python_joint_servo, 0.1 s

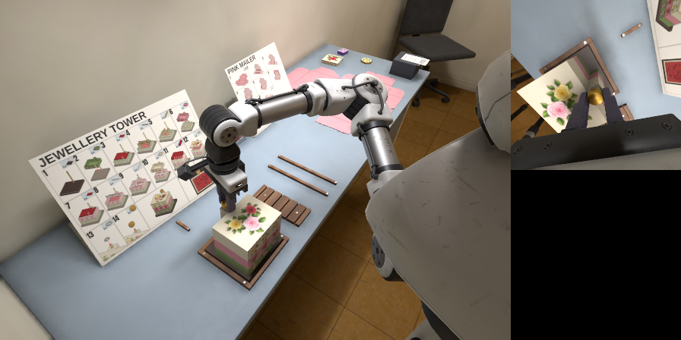R joints 31 108 -75 120 114 -93 -5, 567 210 943, -1 0 -100, 99 10 -1, 24. Torso joints 531. Base. Camera 112 413 1525, 62 -38 -69, -51 -86 1
arm.servo_j([0.549, 1.887, -1.314, 2.093, 1.987, -1.629, -0.079])
arm.gripper.move(0.024)
torso.move(0.531)
base.move(0.000, 0.000, 0.000)

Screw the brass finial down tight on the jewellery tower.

arm.servo_j([0.555, 1.912, -1.326, 2.096, 1.994, -1.603, 0.377])
arm.gripper.move(0.000)
